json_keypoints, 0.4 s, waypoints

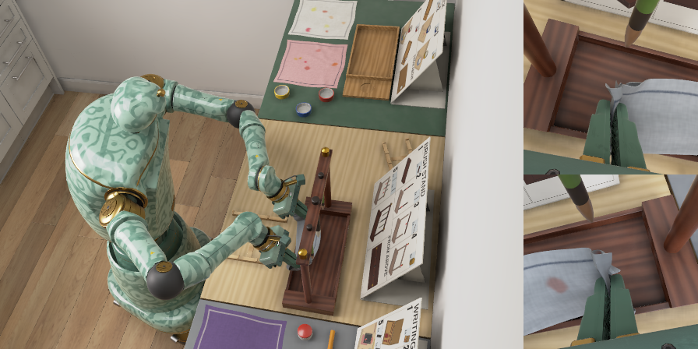R 601 -293 94, 60 -11 -80, -18 -98 0, 3. L 631 -127 95, 59 -10 -80, -16 -99 0, 4. Base. Camera 724 -1119 1627, -13 60 -79, 99 6 -12
{"right": {"points": [529.1, -280.0, 189.9, 602.6, -281.7, 94.3, 598.6, -304.0, 94.3]}, "left": {"points": [559.8, -115.7, 191.0, 628.6, -139.4, 94.8, 632.5, -115.6, 94.8]}, "base": [0.0, 0.0, 0.000]}

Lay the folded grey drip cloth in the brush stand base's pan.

{"right": {"points": [560.9, -285.5, 143.5, 635.9, -287.0, 49.1, 631.7, -309.9, 49.1]}, "left": {"points": [592.2, -118.9, 143.5, 662.8, -142.7, 48.6, 666.6, -119.2, 48.6]}}
